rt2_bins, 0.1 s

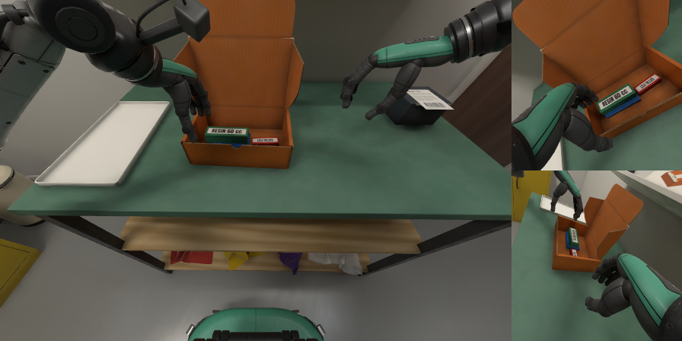R 542 -214 960, -2 25 -97, 54 82 20, 36, tips 15 21 124, 21 72 125, 4 72 125, -12 73 122, -28 75 109. L 524 119 936, -1 -11 -99, -100 7 0, 75, tips 15 -2 124, 21 -92 125, 3 -92 126, -13 -92 122, -27 -93 108. Base. Head 0 33. Camera 216 0 1146, 64 0 -77, 0 -100 0

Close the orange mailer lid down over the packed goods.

0 128 131 130 126 112 139 160 128 128 128 128 128 128 128 128 128 128 128 128 128 128 128 129 148 128 128 128 128 56 128 128 128 128 128 128 128 128 128 128 128 128 128 128 128 128 128 128 128 128
